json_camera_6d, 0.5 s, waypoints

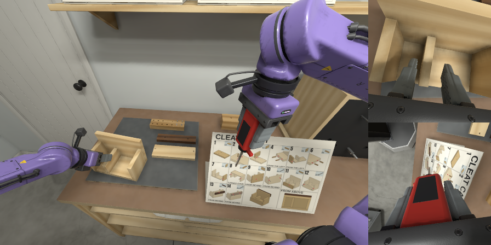R 157 29 351, 1 73 68, -26 -66 71, 46. L -341 145 623, 15 21 97, 98 13 -18, 40. Base. Head -15 43. Camera 655, 0 -73 -68
{"right": {"position": [0.157, 0.029, 0.351], "rotation": [-0.965, 0.184, -0.187, -0.262, -0.658, 0.706], "gripper": 0.046}, "left": {"position": [-0.341, 0.145, 0.623], "rotation": [0.164, -0.970, 0.180, 0.975, 0.132, -0.178], "gripper": 0.040}, "base": [0.000, 0.000, 0.000], "head": [-0.270, 0.750]}

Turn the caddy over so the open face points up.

{"right": {"position": [0.156, 0.028, 0.351], "rotation": [-0.965, 0.184, -0.187, -0.262, -0.658, 0.706], "gripper": 0.036}, "left": {"position": [-0.334, 0.165, 0.702], "rotation": [0.184, -0.970, 0.158, 0.974, 0.158, -0.163], "gripper": 0.040}, "base": [0.000, 0.000, 0.000], "head": [-0.270, 0.750]}
